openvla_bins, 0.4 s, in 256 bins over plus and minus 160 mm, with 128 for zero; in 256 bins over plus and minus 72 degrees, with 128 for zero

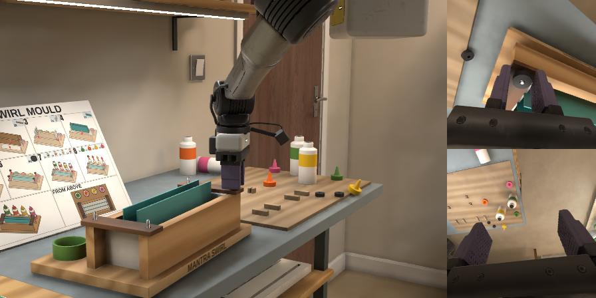R 134 -447 1934, 0 99 16, 52 -14 84, 94. L 20 67 1237, 0 99 16, -22 16 -96, 31. Base. Camera 388, 0 -99 -16

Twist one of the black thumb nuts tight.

128 128 128 128 128 128 255 127 128 128 128 49 115 84 128 128 128
